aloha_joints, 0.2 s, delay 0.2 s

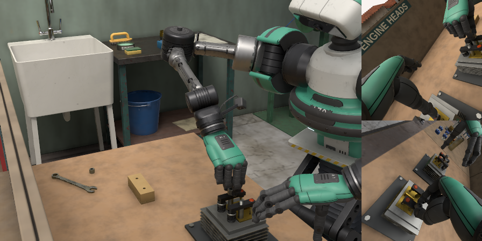R joints 114 47 -108 115 108 -44 -21, 432 -24 912, 0 0 -100, 15 99 0, 4, tips 15 32 124, 16 58 126, 6 43 74, -10 40 66, -22 39 59. L joints 28 35 3 119 72 -81 -25, 503 189 965, 24 -26 -94, -57 75 -35, 96, tips 15 12 123, 21 -106 124, 4 -106 125, -13 -107 122, -28 -104 102. Torso joints 206. Base. Camera 1060 577 1441, -58 -72 -38, -78 63 -2
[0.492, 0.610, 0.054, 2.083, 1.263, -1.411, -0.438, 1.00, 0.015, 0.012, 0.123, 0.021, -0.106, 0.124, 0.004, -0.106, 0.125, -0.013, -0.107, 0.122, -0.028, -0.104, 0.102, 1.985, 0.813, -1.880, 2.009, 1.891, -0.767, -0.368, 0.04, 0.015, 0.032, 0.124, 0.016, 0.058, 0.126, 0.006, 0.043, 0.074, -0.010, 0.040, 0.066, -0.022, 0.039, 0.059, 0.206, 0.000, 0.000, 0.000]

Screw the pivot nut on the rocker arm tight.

[0.498, 0.608, 0.054, 2.085, 1.260, -1.416, -0.433, 1.00, 0.015, 0.012, 0.123, 0.021, -0.106, 0.124, 0.004, -0.106, 0.125, -0.013, -0.107, 0.122, -0.028, -0.104, 0.102, 2.088, 0.815, -1.959, 2.222, 1.231, -0.806, 0.777, 0.00, 0.016, 0.044, 0.120, 0.018, 0.045, 0.121, 0.006, 0.043, 0.069, -0.010, 0.040, 0.060, -0.020, 0.040, 0.055, 0.205, 0.000, 0.000, -0.001]
